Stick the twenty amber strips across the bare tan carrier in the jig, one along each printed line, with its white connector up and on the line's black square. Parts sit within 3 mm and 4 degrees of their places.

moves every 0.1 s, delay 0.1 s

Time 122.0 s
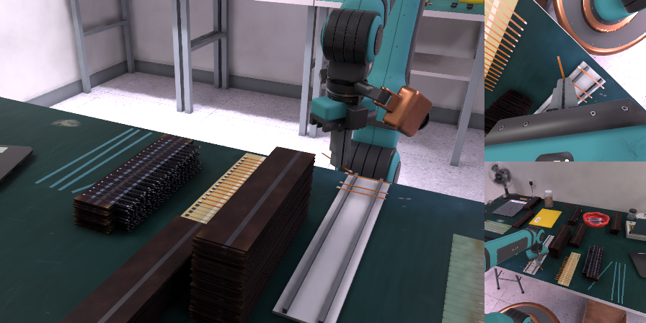C528 R540605451501600500595499530002

R448492500500561501500
R447494496500562502500
R447496492501562502500
R448500487501562501500
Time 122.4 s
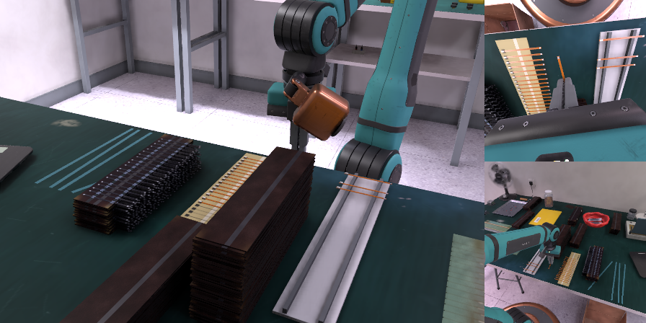C528 R520602450501600499588499452002

R450503482501562501500
R453508478501560501500
R457512474501558502500
R463516471500552501500
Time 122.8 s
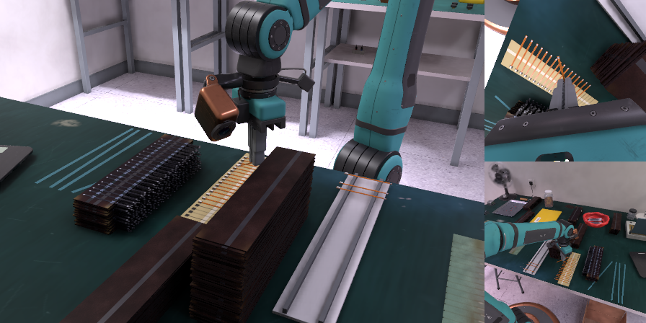C528 R502604443501600500527500404002

R469519470500547501500
R476522473500539501500
R482521476500530501500
R489518484500518501500
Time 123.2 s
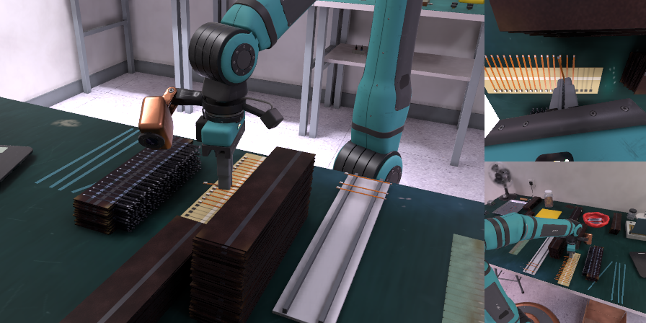C528 R490611432500600500468500405002

R495513490500509501500
R498509496
R500505499
hold
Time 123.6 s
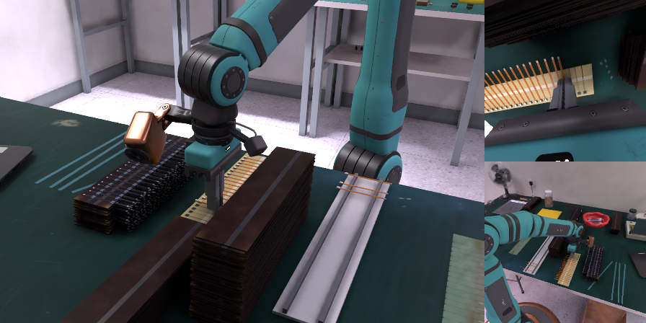C528 R488616429500600500457500410002

hold
hold
R501499500500500500510
R501499500500500500508
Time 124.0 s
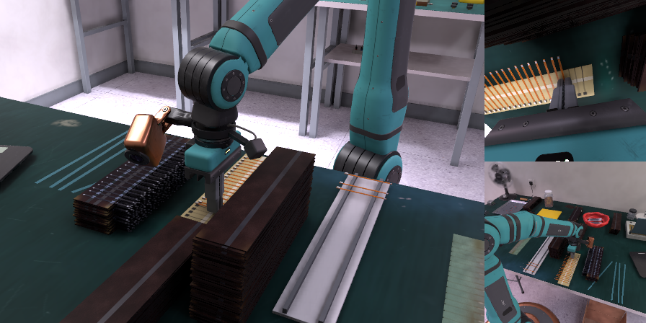C528 R488617429500600500457500410010

hold
R501499501
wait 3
R501495500
R501490501
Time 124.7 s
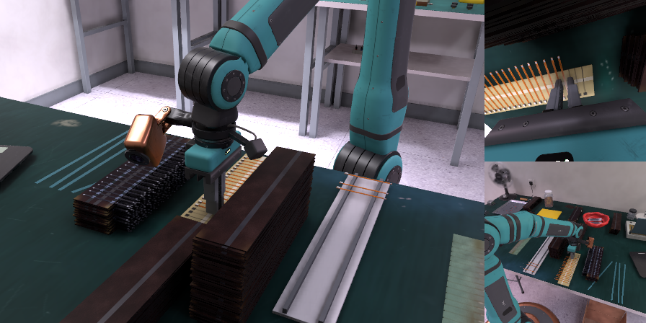C528 R488617429500600500457500410010

R504478504
R509468507499500500500
R516457510
R522453514
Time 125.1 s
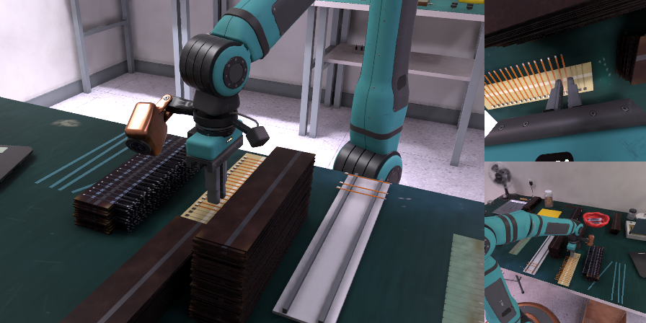C528 R490608430500600500457500410010

R529450517499500500500
R534452518
R539457518499500500500
R543465517499500501500
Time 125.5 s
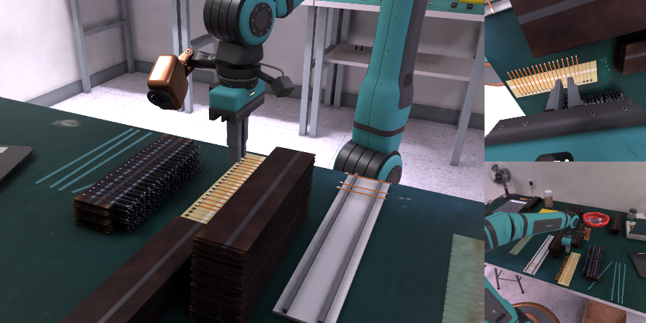C528 R501590436499600498457498410010

R548478515
R552491513499500500500
R553507509499500500500
R553518506498499500500
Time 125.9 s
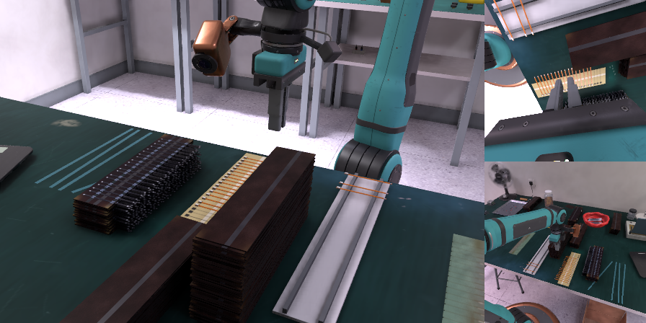C528 R519583441498600497457497410010

R551530502
R549538500498500499500
R545544498
R541545496498500500500
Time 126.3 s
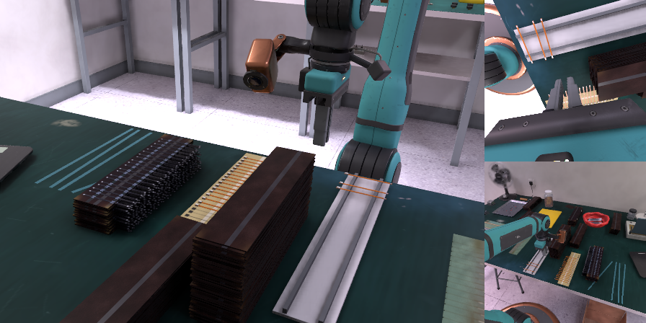C528 R538595442497600495458495410010

R535543495
R528538496
R519528497
R511519498
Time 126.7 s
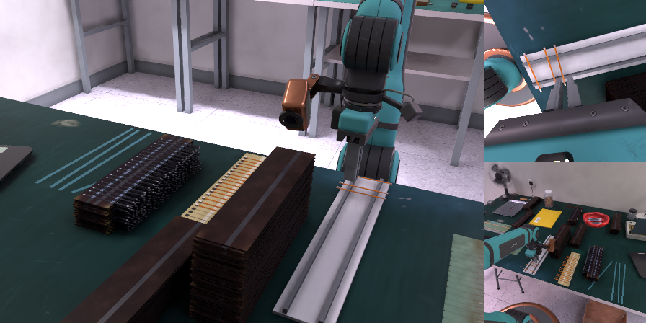C528 R550610440497600494458493410010

R505511499
R501507500
hold
hold
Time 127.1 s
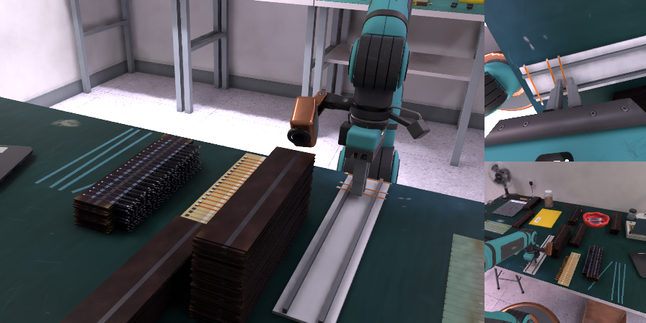C528 R552615440497600494458493410010

hold
R501499501500500500490
hold
hold
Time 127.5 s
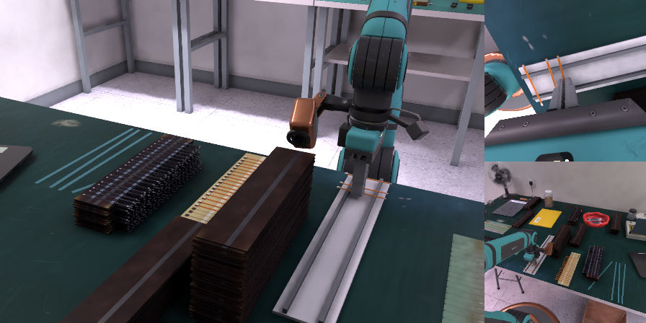C528 R552615440497600494458493410002

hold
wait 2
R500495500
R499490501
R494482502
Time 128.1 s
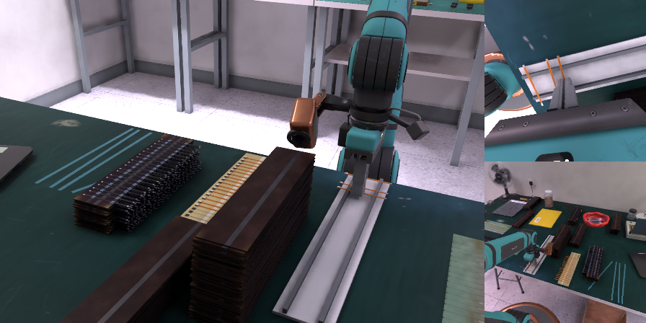C528 R552614440497600494458493410002

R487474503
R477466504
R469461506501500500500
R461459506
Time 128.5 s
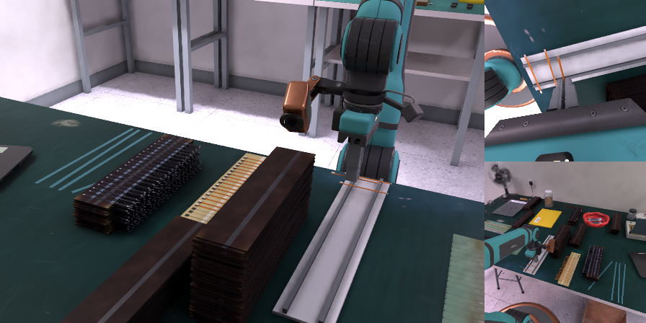C528 R546604441498600494458493410003

R455458506502500500500
R450461505
R446464504502500500500
R444471501
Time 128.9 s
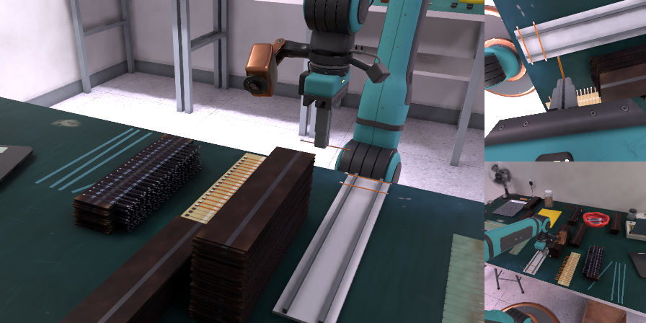C528 R529589443499600495458495409002

R444477499502500500500
R445488496
R447497493502500500500
R451509489
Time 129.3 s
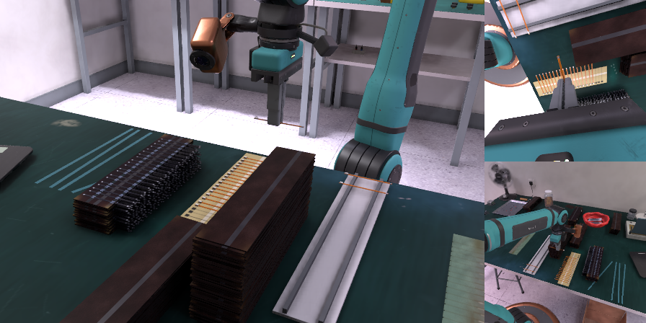C528 R508582442500600497458497409002

R457520485502500500500
R465532482
R472541480
R480548479
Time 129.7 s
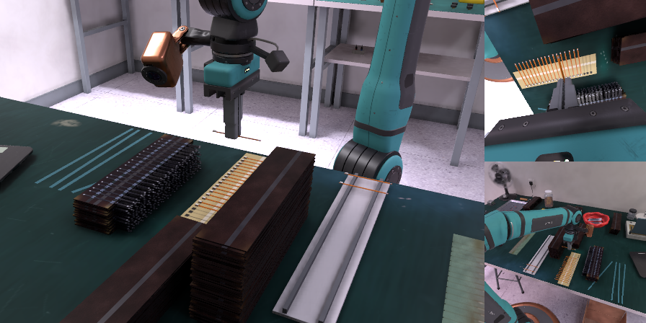C528 R493590436500600499458500409002

R486550479500501501500
R491548481
R495542484500500500500
R498530490500500500500
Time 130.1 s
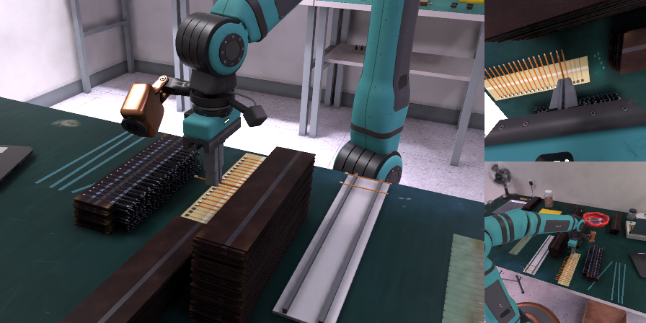C528 R487609428500600500457500410002

R500519494
R501510498
R501506499
hold
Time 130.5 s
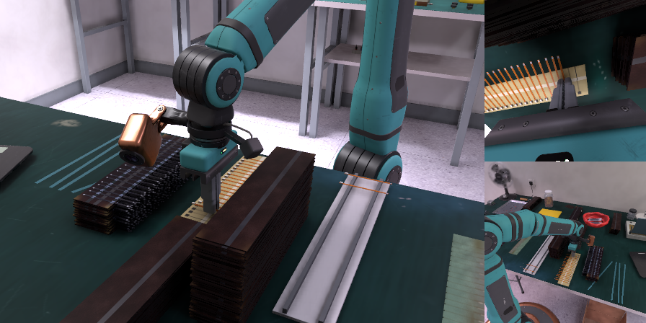C528 R487616426500600500457500410002

R501500501
hold
hold
hold
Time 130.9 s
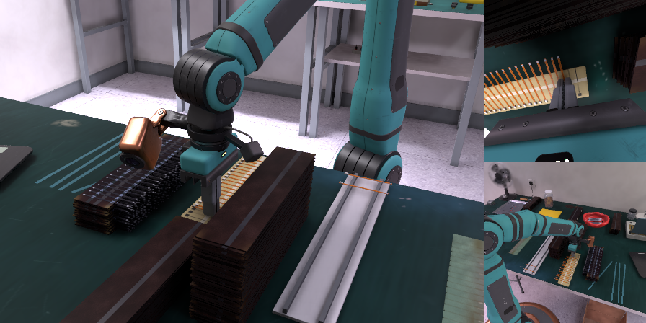C528 R487617426500600500457500410002

R500499500500500500510
R500499500500500500508
hold
hold
hold
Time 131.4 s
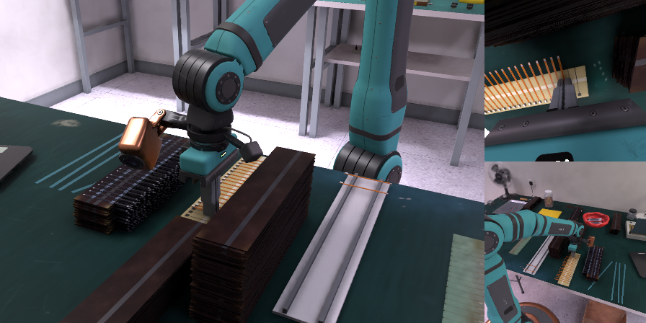C528 R487617426500600500457500410002

hold
hold
hold
R501495501
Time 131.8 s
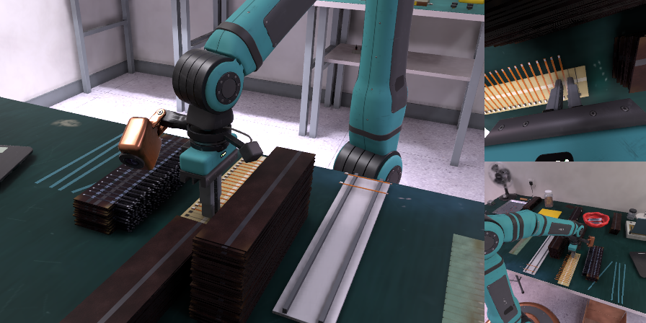C528 R487617426500600500457500410010

R502489501
R505478504
R510468507
R516458512
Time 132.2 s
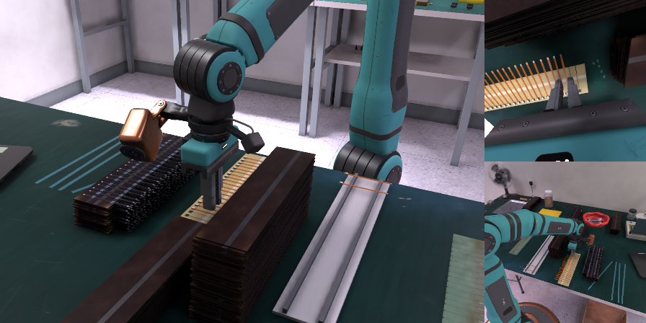C528 R488610427500600500457500410010

R522452515
R529450518
R535451520
R542457521
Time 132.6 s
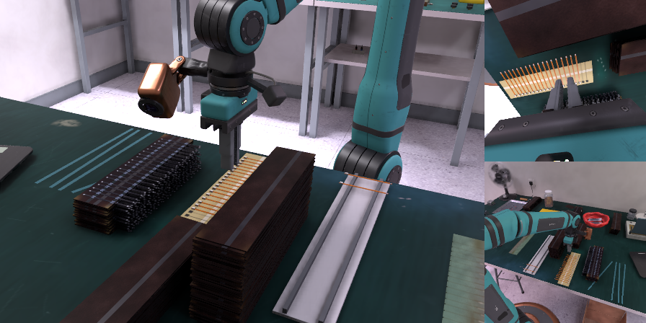C528 R498592433500600500457500410010

R547465520
R551479519
R554492517
R556508514
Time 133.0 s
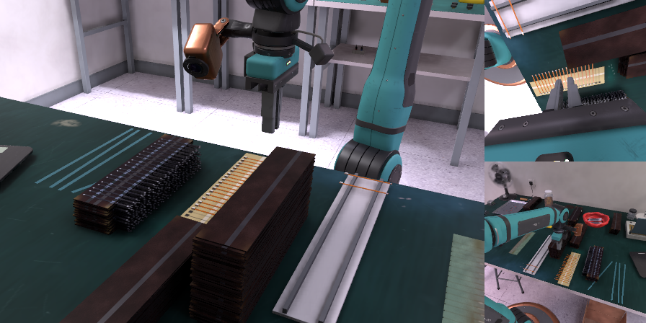C528 R516583440499600500457500410010

R557520511
R554531508
R551537506
R547542504
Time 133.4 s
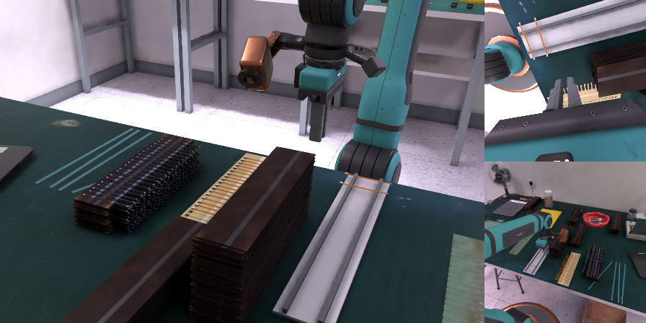C528 R536593444499600500457500410010

R544544503
R538543502
R531539501
R521529500
